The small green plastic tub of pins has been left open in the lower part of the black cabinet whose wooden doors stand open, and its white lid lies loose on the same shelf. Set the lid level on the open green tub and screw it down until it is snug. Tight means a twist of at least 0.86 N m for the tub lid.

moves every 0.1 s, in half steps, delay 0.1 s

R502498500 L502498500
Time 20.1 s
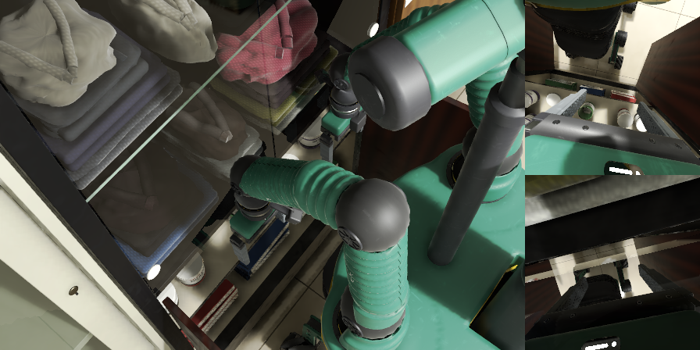C560 R522804441500600500564500577110e571680417 L477794379500600500436500423110e521677336

B496501500
B486504501
B473507502
B460510502
R502494494 L502496494 B451513502
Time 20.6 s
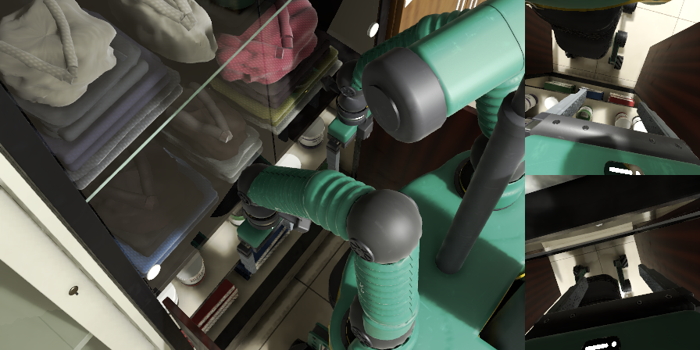C560 R529805433500600500563500577110e578680408 L484794370500600499437500423110e528677327

B445515503
B442515504
B443515503
B448513503
B456511503
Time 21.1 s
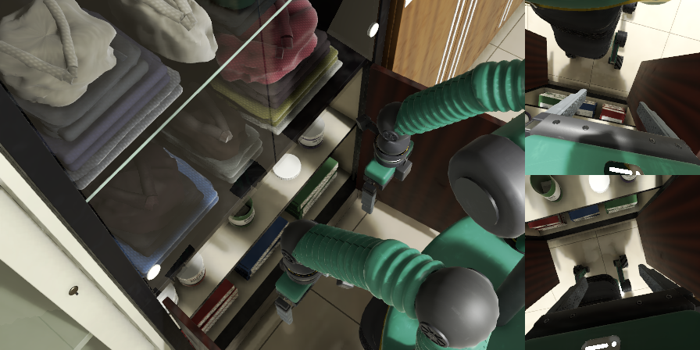C560 R546804406500600500562500578110e595680383 L502794343500600500438500422110e546677302

B467508502
B480505501
hold
hold
hold
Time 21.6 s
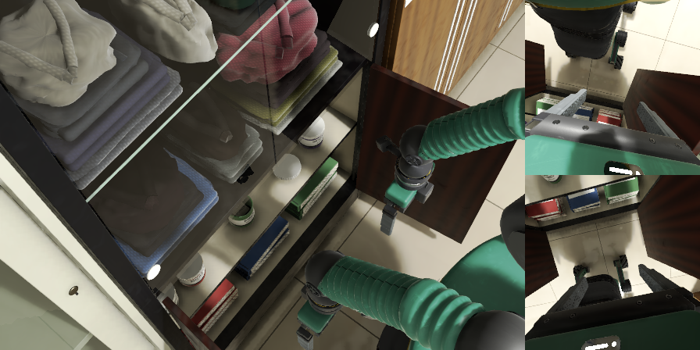C560 R551804399500600500562500578110e601680375 L507794335500600500438500422110e553677294

hold
hold
hold
R494502506502498502500 L493508513506500506500
R489510515502498504500 L484520527513500513500
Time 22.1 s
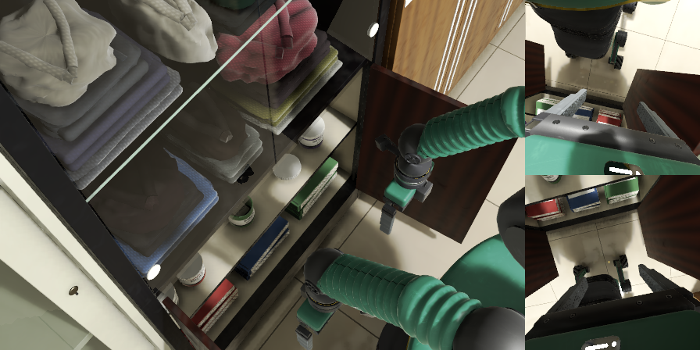C560 R551805399500600500562500579110e600680376 L507795336499600501438500422110e552677294

R478518528505496508500 L471534546521500521500
R468524536507494512500 L460544561528500526500
R465528543507492514500 L457552571532502530500
R463530545507494514500 L453556577532506534500
R459532545509494513500 L446562588531512538500
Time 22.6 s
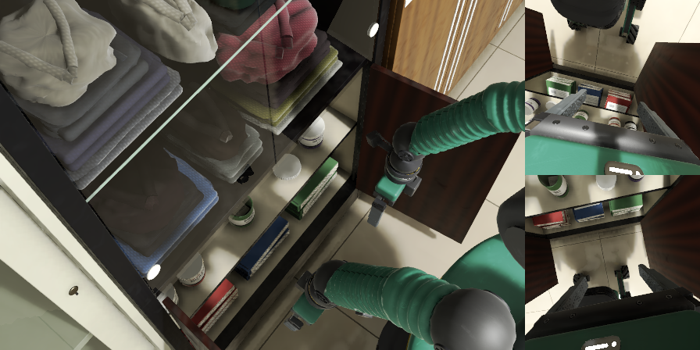C560 R543812409491599505557501582110e593683382 L497808352477594524436504423110e544680303

R457534547509494515500 L441568596529520542500
R455536549509494517500 L441570596525528546500
R452536553511494517500 L444564592521536549500
R450536554511494517500 L451554580512544555500
R449536552511494517500 L459546569502552560500
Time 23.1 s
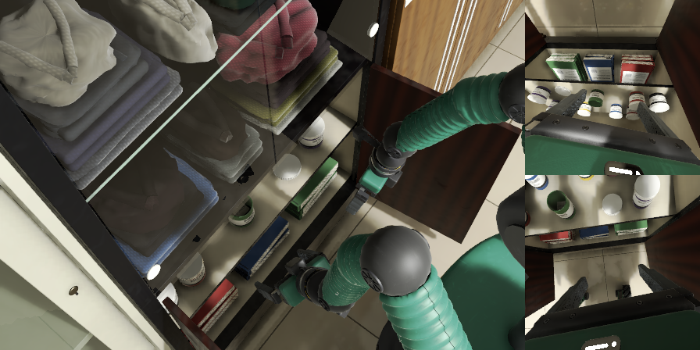C560 R531822422477597512553502585110e584691392 L482825376454573550418488444110e527699333

R449536552511494517500 L466540563491558569500
R449536552511494517500 L470536556483562573500
R449538552511494519500 L474534552477562574500
R447538550511494519500 L475530548473558572500e495588546
R447536550511496517500 L477528544471554570500e480574525
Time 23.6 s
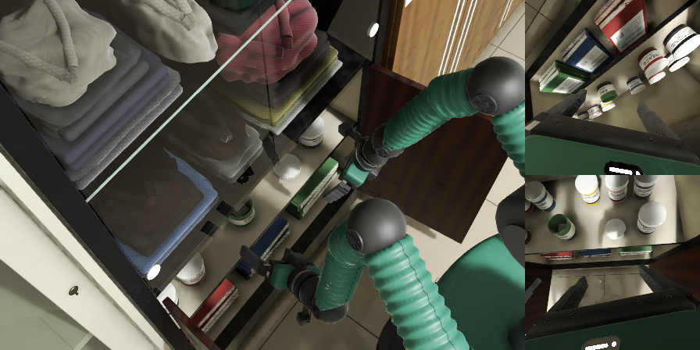C560 R519832435464591518548501588110e578700402 L474835390448554567423437491110e528720351

R449534548509496517500 L479526538469550570500e477564516
R453530543509496515500 L482524533467550570500e481560511
R457528541509498515500 L484522531467548570500e482554507
R459526539509498515500 L486518527465546573500e488550507
R458526537509498515500 L486516525465546575500e492546507
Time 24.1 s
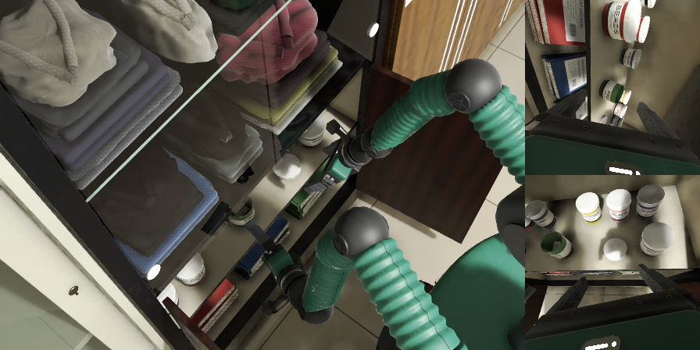C560 R505842448450583525545500589110e572716414 L469843400451541577489410542110e523739356

R462524537507500514500 L490516523465546575500e494548506
R464522533507500512500 L489514521465544575500e494546504
R474516524505500510500 L491512519467540574500e498540504
R481510517505500508500 L491512519469538570500e494538500
L491512519472534564500e496534500
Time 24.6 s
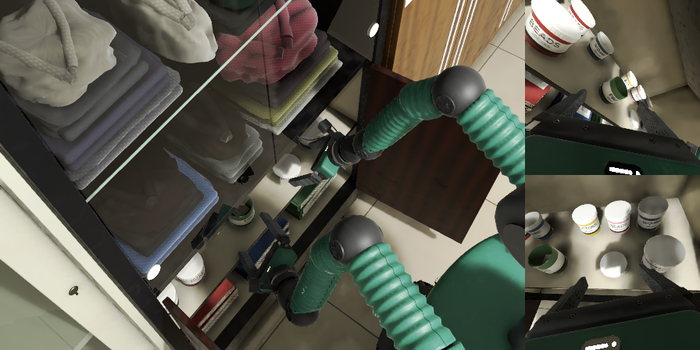C560 R497848456443577528545500590110e571727419 L466847406457535583562444555110e522750357

L489510517476530560500e494534498
L493512517478528558500e496532500
R500496500 L491512515480524554500e498530498
L493508515483520543500e498522498
L495506508488514531500e502516500
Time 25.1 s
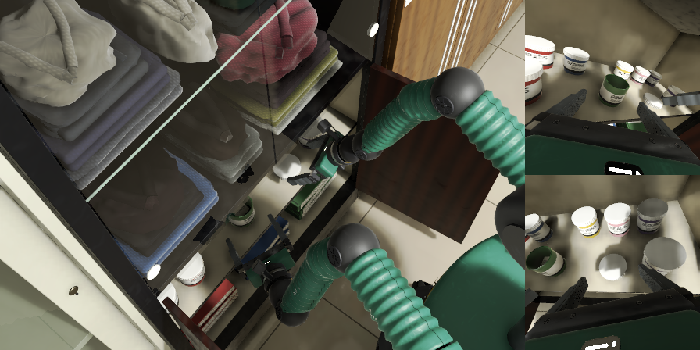C560 R497848456443577529545500590110e570727419 L464851411461531587590493543110e521757357

L498502504495506516500
hold
L500496500500500500500
hold
hold
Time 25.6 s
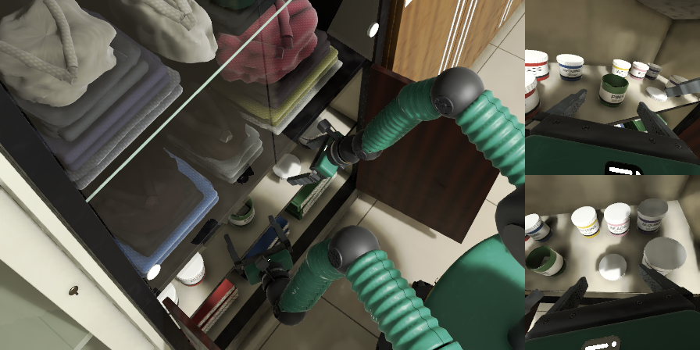C560 R497848456443577529545500590110e570727419 L463852412462531587592500540110e521759357

hold
R500496498 L500496498
R500494498 L500494496
hold
R502494498 L502494498
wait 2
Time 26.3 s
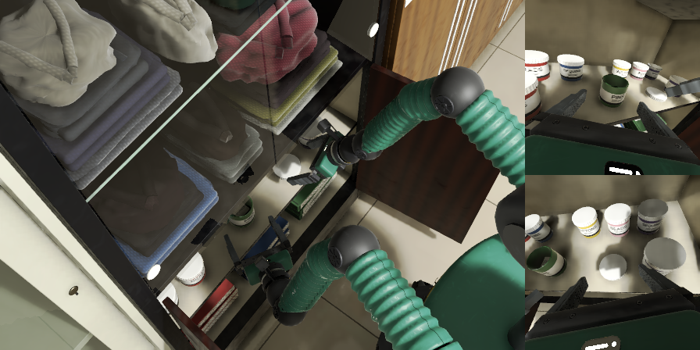C560 R497848456443577529545500590110e570727419 L464851411462531587592500540110e521758357

hold
R488504503500506500500 L496504504
R477512510500514500500 L495512512
R469520512500518500500 L491518519
R469522514500518500497 L490518523500500500496
R473522512500512500500 L488512529
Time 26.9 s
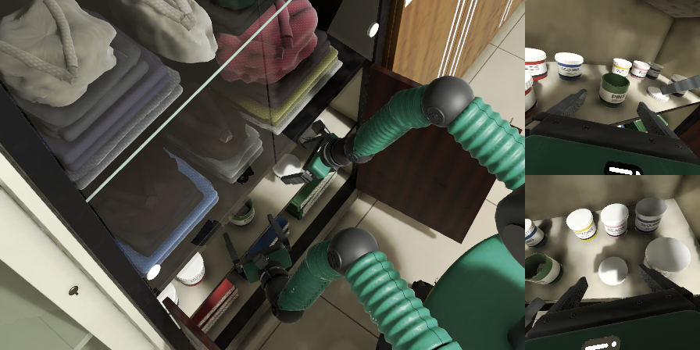C560 R493851458445577533551500586110e565731415 L462854414462531587592500540110e521761356

R481520509500506500496 L488508533500500500496
R487520509 L485504537
R487518509502500502497 L483504539500498500495
R488516507 L483504539
R490514505500500500497 L485502537500500500496
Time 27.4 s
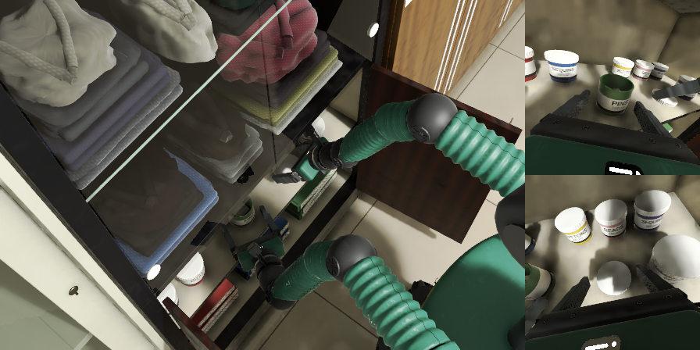C560 R487858461447577536556500583101e560740413 L458857424461531587591500540097e521768355

R494510504500500500500 L488500529
R496506502 L491498519
hold
L500496502
hold
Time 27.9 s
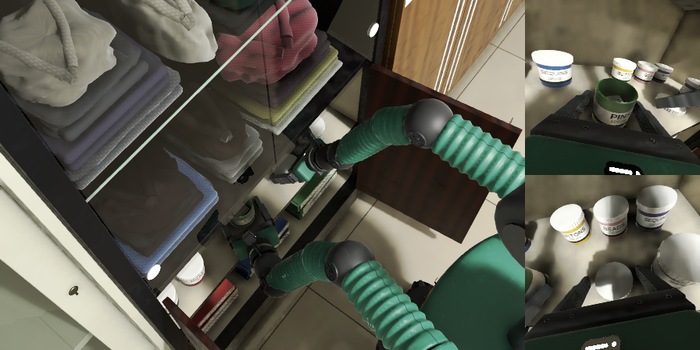C560 R486860462447577536556500583098e559743414 L455858430462531587592500540093e520770354

R500496500500500500460 L500496500500500500460
R500496500500500500460 L500496498500500500460
R502496498500500500460 L500496498500500500460
R502498498500500500460 L502496498500500500460
R500498498500500500490 L502496498500500500490
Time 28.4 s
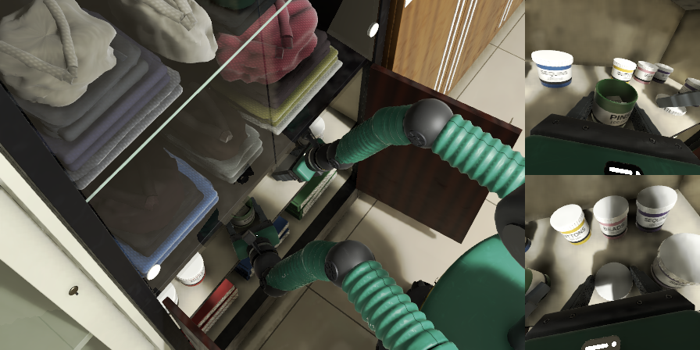C560 R486860462447577536556500583077e559743414 L455858430462531587592500540070e520770354

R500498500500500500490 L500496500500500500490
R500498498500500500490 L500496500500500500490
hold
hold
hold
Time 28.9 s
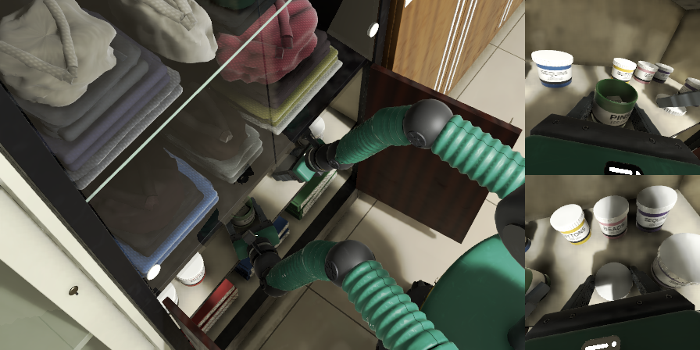C560 R486860462447577536556500583077e559743413 L455858430462531587592500540070e520770355

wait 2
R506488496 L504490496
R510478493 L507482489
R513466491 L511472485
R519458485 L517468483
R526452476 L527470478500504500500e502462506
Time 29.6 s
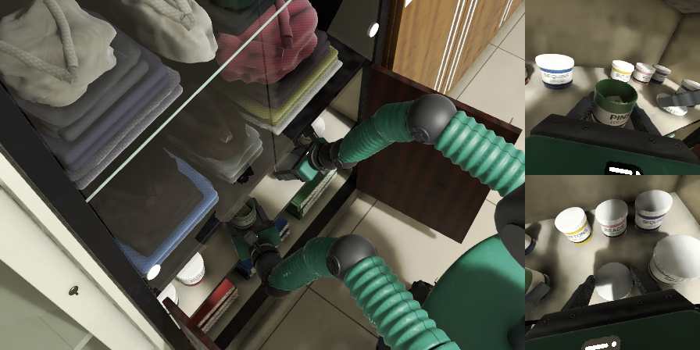C560 R489855460447577536556500583077e561736413 L458853427462531587591500540071e522764356

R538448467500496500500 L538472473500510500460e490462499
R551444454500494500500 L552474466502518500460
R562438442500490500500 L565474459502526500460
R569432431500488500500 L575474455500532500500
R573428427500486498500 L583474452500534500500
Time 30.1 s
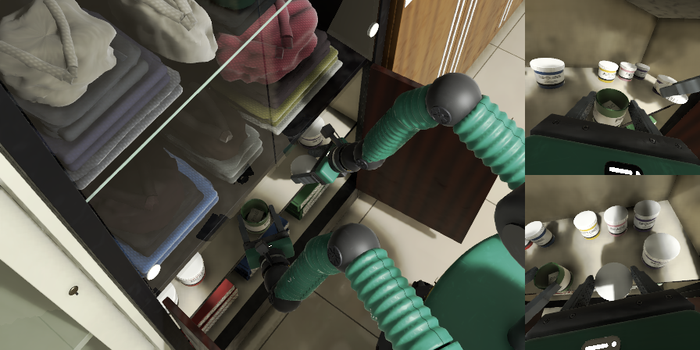C560 R503840447444576533551500586078e569716410 L472847418477531592597500524072e522755357

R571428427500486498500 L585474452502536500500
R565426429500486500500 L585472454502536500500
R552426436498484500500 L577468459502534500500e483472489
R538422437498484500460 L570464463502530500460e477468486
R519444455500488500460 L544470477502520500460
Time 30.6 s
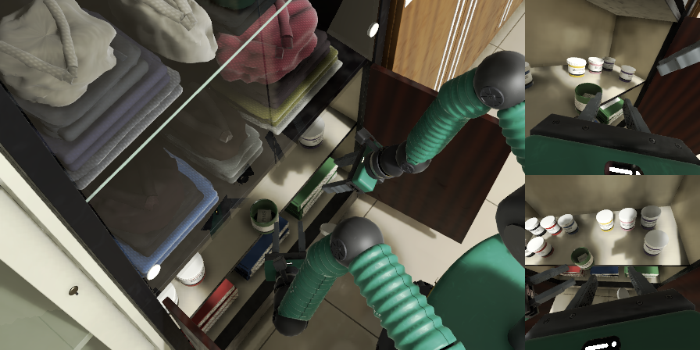C560 R518821430441576525539500592067e584696402 L492840407503531595600500496032e521748356

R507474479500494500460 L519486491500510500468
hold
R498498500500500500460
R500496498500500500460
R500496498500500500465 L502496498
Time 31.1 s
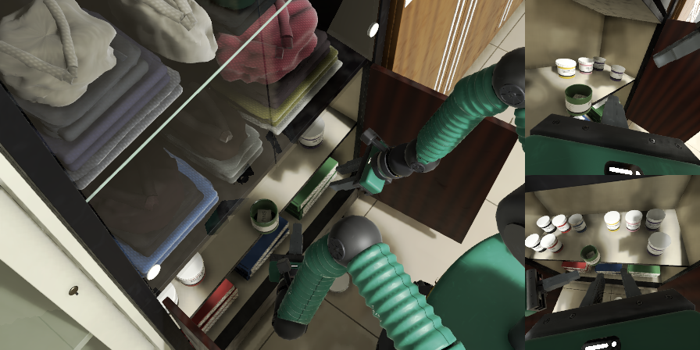C560 R518818427440576524537500593021e586693400 L495838406507531595600500492000e521747356

hold
hold
R506512498498500494540 L493500492500494500540
R510530497495500488540 L485504485500488500540
R514552499493502480540 L474510474500478500540
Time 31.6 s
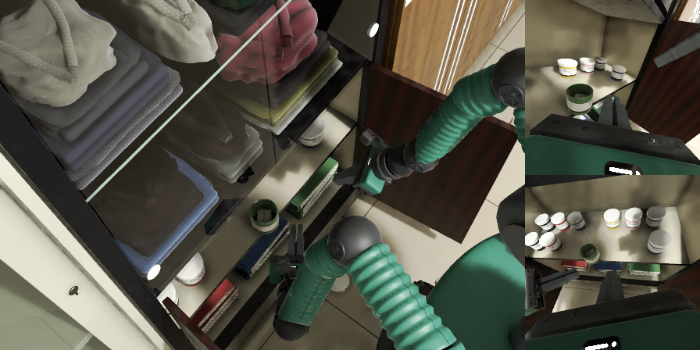C560 R519821427443579522537500593014e585694401 L493839404503531595600500496019e521747356

R518566497490502477540 L465514464500470500540e498516500
R518576495490500475540 L457518459500464500540e506520506
R516580493490500475540 L455518457500462500540e504522504
R511590489490502475540 L457518455500464500540e504520504
R507598483490502475539 L459514459502466500533
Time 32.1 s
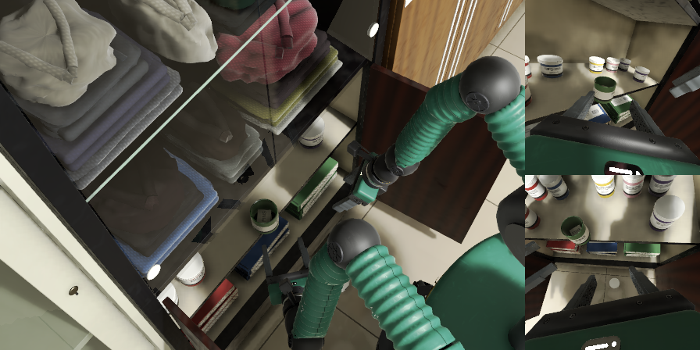C560 R523842426462591515538501592086e573706405 L483844394475531592597500526091e521752357

R505608482490502475500 L470510468502474500500
R503614480490502475500 L478508477500482500500e504510504
R502614478492502474500 L491502489500490500500
R500612476492500476500 L498498498
R498606478492500478500
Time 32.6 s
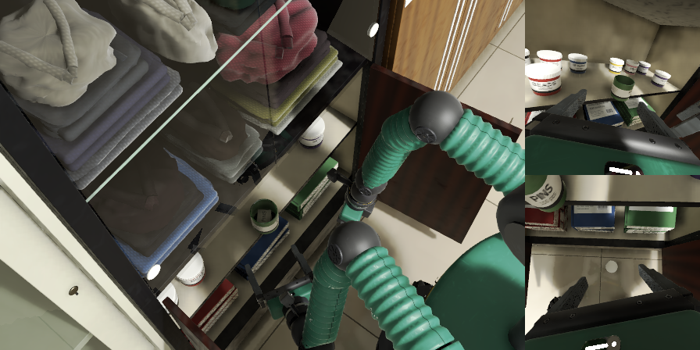C560 R523873420484599506539500592110e556731405 L478846389462531587592500540110e521754357

R499596482493502482500
R497580484495502486500
R497568486497500490500
R495560486497500492500
R495554488498500494500
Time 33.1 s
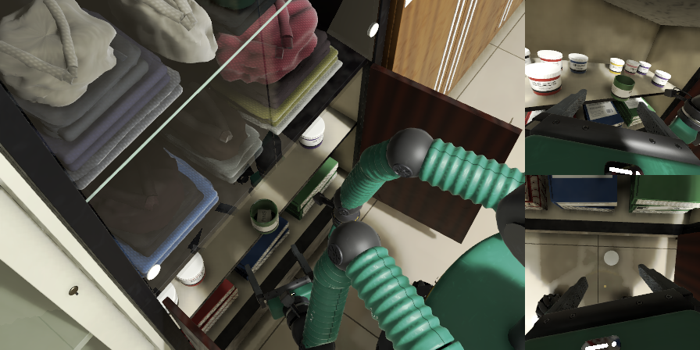C560 R522895416498600501540500592110e551754402 L478846389462531587592500540110e521754357

R495542490498500496500
R497528492
R500512496500500500500
hold
R500498500
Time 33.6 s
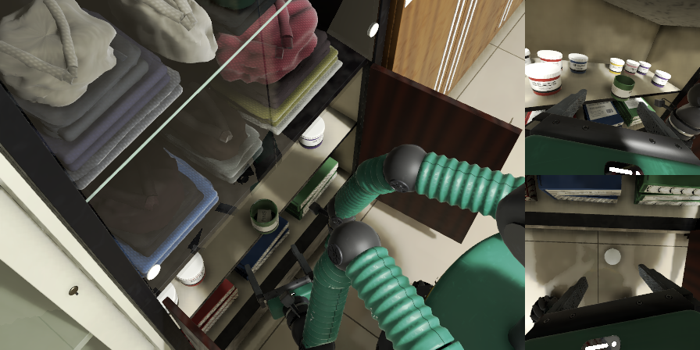C560 R522902415500600500540500592110e550762401 L478846389462531587592500540110e521754357

hold
hold
R500496500
hold
R498496502
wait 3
R502500500e500506500 L500500498e502504500
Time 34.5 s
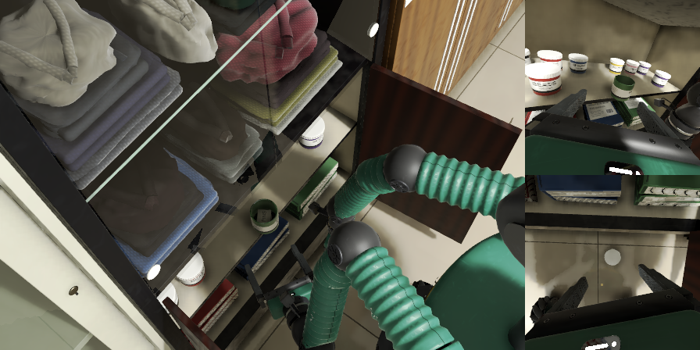C560 R521902415500600500540500592110e551762401 L478846389462531587592500540110e521754357

R502508500e500512500 L500508498e502512500
R500518498e500524500 L502518500e500522500
R500528498e500534500 L502528500e500532500
R500538500e500544500 L500538500e500542500
R502550500e502556500 L500550498e498552500
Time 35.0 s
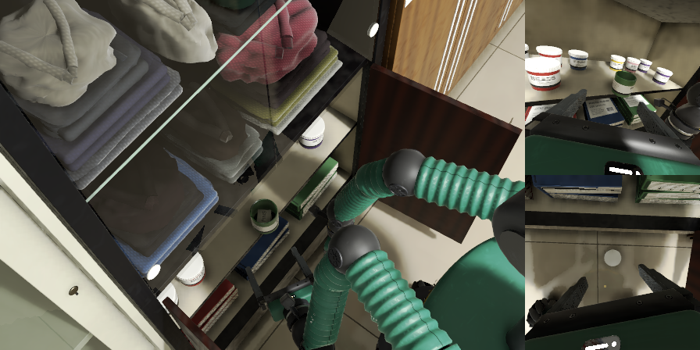C560 R521909415500600500540500592110e551769401 L478853389462531587592500540110e521761357

R500542500e502548500 L500542500e498546500
R500528500e500534500 L502528500e500532500
R500528500e500534500 L502528498e500532500
R500530500e500536500 L500530498e500532500
R502532500e500536500 L500532500e500534500
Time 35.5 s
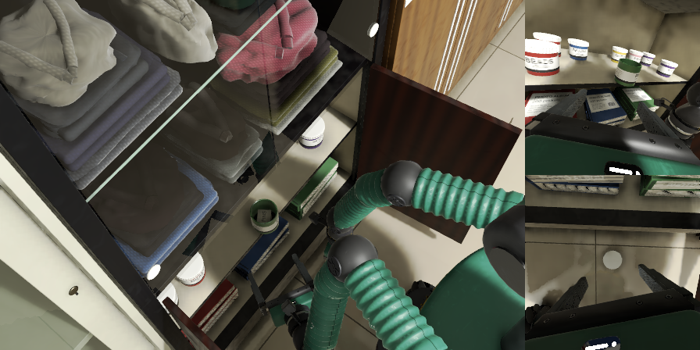C560 R521918415500600500540500592110e551777401 L478862389462531587592500540110e521769357

R502532500e500538502 L500532500e498536500
R500534500e500540500 L502534500e500536500
R500534500e500540500 L500534500e500536500
R500534498e500540500 L500534500e500538500
R500534500e500540500 L500534498e500538500
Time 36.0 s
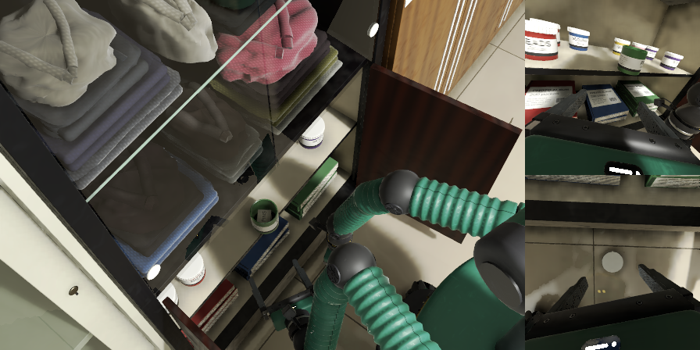C560 R521928415500600500540500592110e551787401 L478872389462531587592500540110e521778357

R500534500e500538500 L502534498e500536500
R502536500e500542500 L502536500e500540502
R500536500e500540500 L500536500e500538500
R500538500e500544500 L500538500e500542500
R500538500e500544502 L500538498e500542500
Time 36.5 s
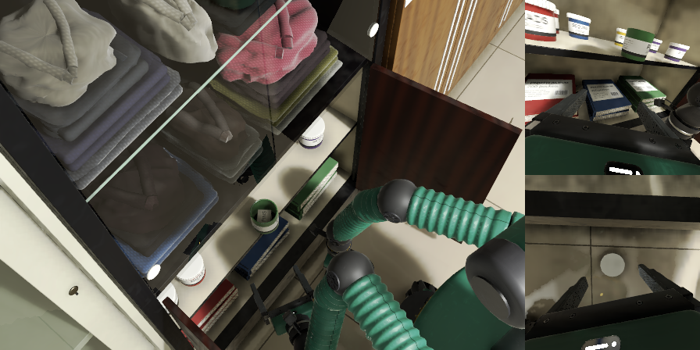C560 R521939415500600500540500592110e551799401 L478883389462531587592500540110e521791357

R500542500e500546502 L500542500e500544500
R500542500e500548500 L500542500e500546500
R502542498e500546500 L502542500e500544500
R500534500e500538500 L502534500e500538500
R500524500e498530500 L500524500e500528502
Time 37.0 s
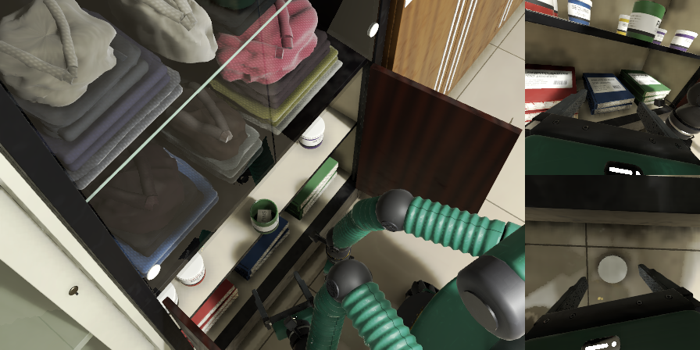C560 R522950415500600500540500592110e551810401 L478894389462531587592500540110e521802357

R500510500e500514502 L500512500
R500502500
hold
hold
hold
hold
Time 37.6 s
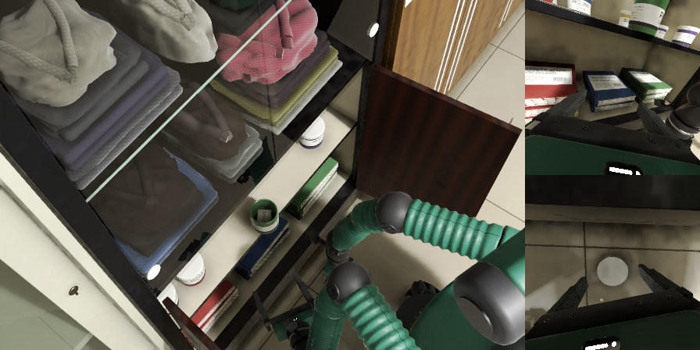C560 R521952415500600500540500592110e551812401 L478896389462531587592500540110e522804357

R502510498500500500497
R504524498500500500494
R504534498
R504536498500500500496
R504532498
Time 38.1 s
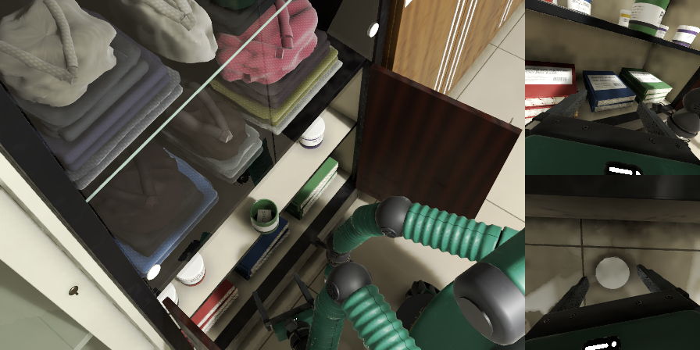C560 R522959415500600500540500592100e551819400 L478896389462531587592500540110e522804357

R502524498500500500496
R500516500
R500512500
hold
hold
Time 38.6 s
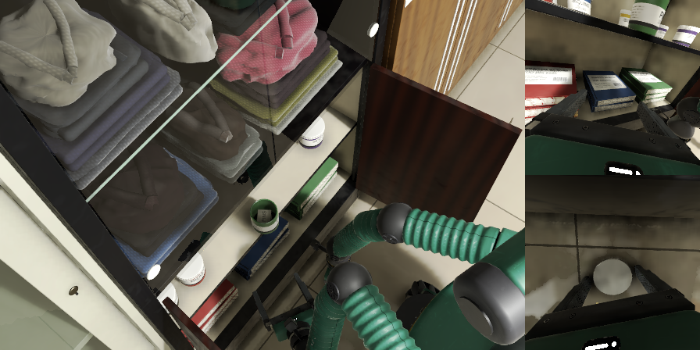C560 R522964414500600500540500592096e552825400 L478896389462531587592500540110e522804357

R500498500
R500498500500500500460
R500498500500500500460
R500496500500500500460
R500496500500500500460
R500498500500500500490
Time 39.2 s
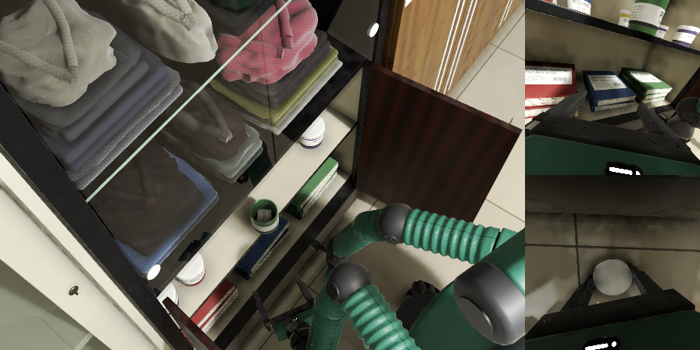C560 R522964415500600500540500592077e553825400 L478896389462531587592500540110e522804357

R500498500500500500490
R500498498500500500490
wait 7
R502498500
hold
hold
L500496500
R502492500e500496498 L500490500e500494500
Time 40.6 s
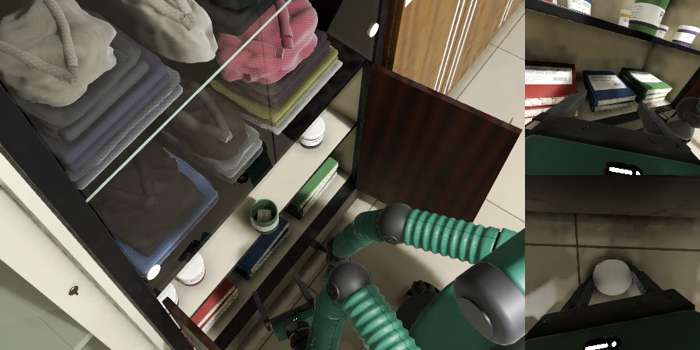C560 R522964414500600500540500592077e552825400 L478896389462531587592500540110e522804357

R502480500e500484498 L500478498e500482500
R498466500e500472500 L500466498e500470500
R500456500e500460500 L500456500e500460500
R500448500e498452502 L502448500e502452500
R500452500e500456500 L502452500e502456500
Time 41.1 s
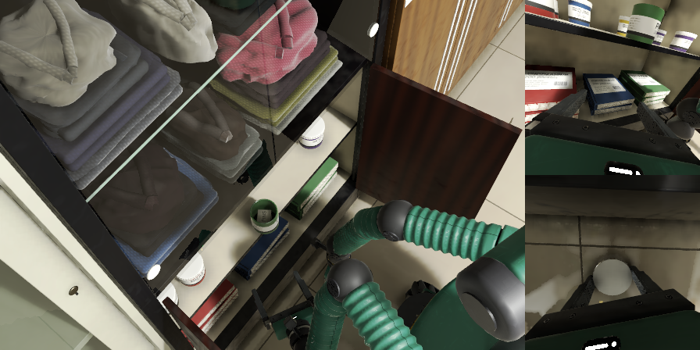C560 R523957414501600500540500592077e552816400 L478889389462531587592500540110e522795357

R500456500e500460500 L500456500e500460500
R500460500e500464500 L500460500e500464500
R500462500e500468500 L500464500e500468500
R500464500e502468500 L502464500e500468500
R500462500e502468500 L502462500e500466500
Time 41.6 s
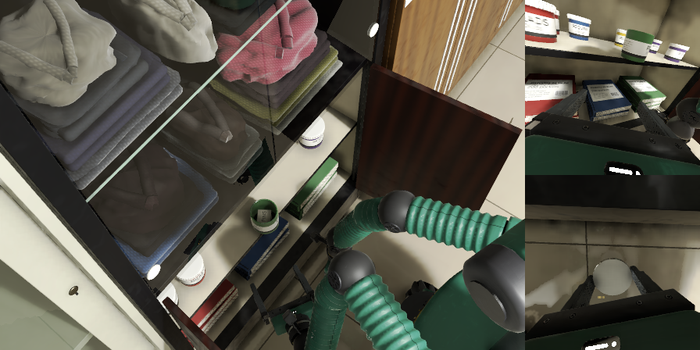C560 R522947414501600500540500592077e552808400 L478879389462531587592500540110e522787357

R500458500e502462500 L500458500e500462500
R500458500e502462500 L500458500e498462500
R500458500e500462500 L500458498e498462500
R500462500e500468500 L502464498e500466500
R500462500e500466500 L500462500e500466500
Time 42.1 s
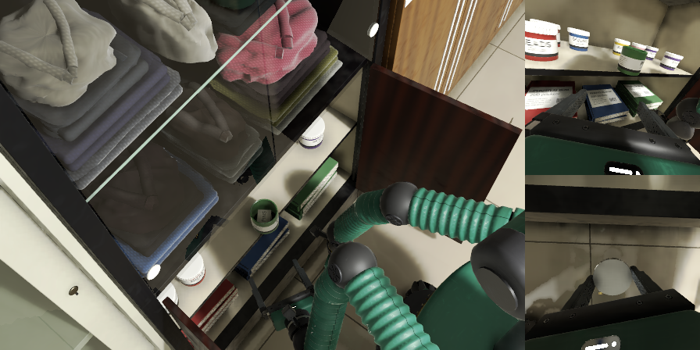C560 R522936414500600500540500592077e552796400 L478868389462531587592500540110e522775357

R502466500e502472500 L500466500e500470500
R502462500e502466500 L500460500e500464500
R502460500e502466500 L502460500e500462500
R500458500e502464500 L502458500e498462500
R500462500e502468498 L500464498e498466498
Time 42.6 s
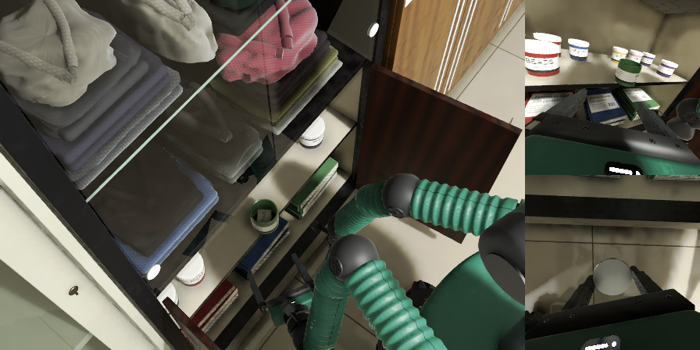C560 R523928414501600500540500592077e552789400 L478860389462531587592500540110e522768357

R500472500e504478498 L500472498e498476498
R500486498e504490500 Le498488500
hold
hold
hold
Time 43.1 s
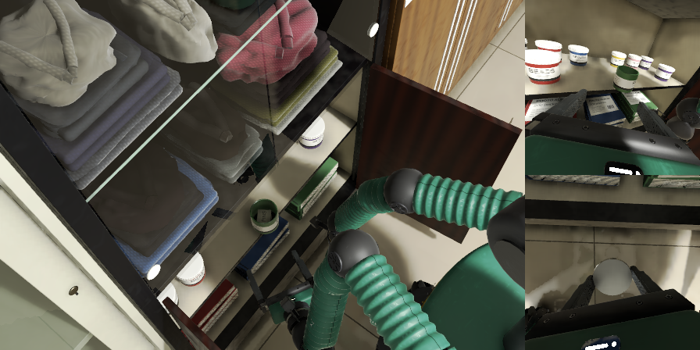C560 R522923414501600500540500592077e553784400 L478855389462531587592500540110e521763357

hold
hold
R504480502500488500500
R508462503502474502500
R514438505500458502500
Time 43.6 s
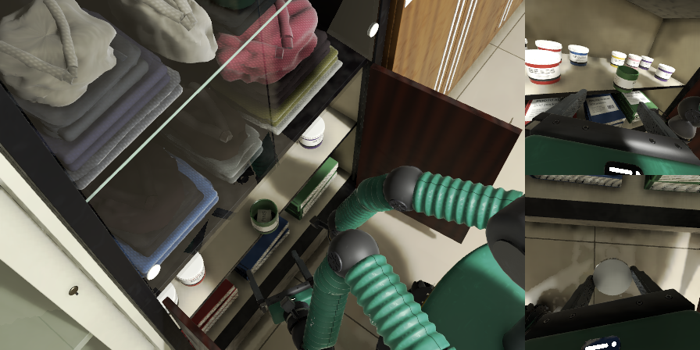C560 R523920415500600500534500594077e552782400 L478855389462531587592500540110e521763357

R519420507500444500500
R517408509500434498500
R514404505500432498500
R512400505500428498500
R512394505500422498500
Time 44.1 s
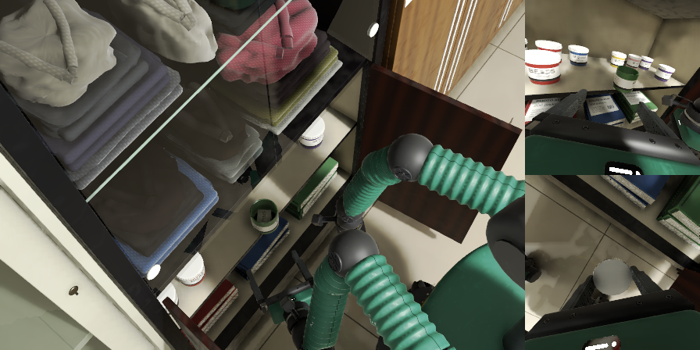C560 R527899416499600500482499598077e553760406 L478855389462531587592500540110e521763357

R512384503500416498500
R512378503500412498500
R510372503500408498500 L502496502
R510370505500406498500 L500496506
R508372505500406498500e545452517 L501496516500498500500e496490496
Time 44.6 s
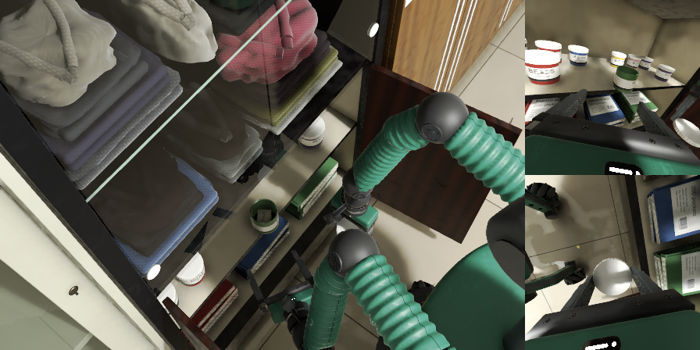C560 R529865417499600501413499549077e567728411 L478855390462531587592500540110e522763357

R508378503500410498500e578430521 L502496528e498486498
R508384501500416500500e580440521 L501498540500496500500e504484502
R506392504500424500500e571450513 L503498548500494500500e504484502
R504404502498432498500 L504498552500494500500e504482502
R502414502498438498500 L502496552498494500500e502484500
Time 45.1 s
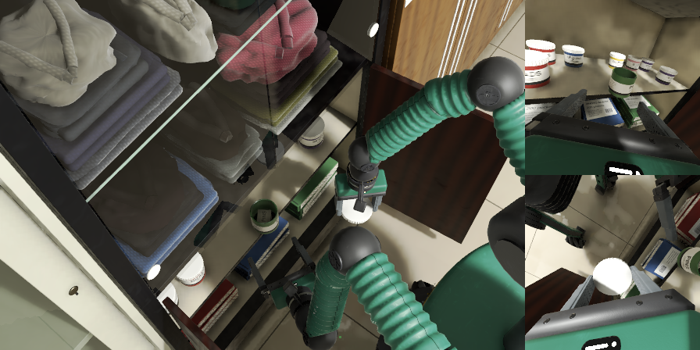C560 R531837418499600501402499478077e585712413 L478855400459530586590500544110e522759357

R502420502500440498500 L503496550e502488500
R502424500500446498500 L503498542500496500500
R502438500500458498500 L502498532
R500458500498470500500 L502496522500498500500e498494498
R500478500498484500500 Le494494496
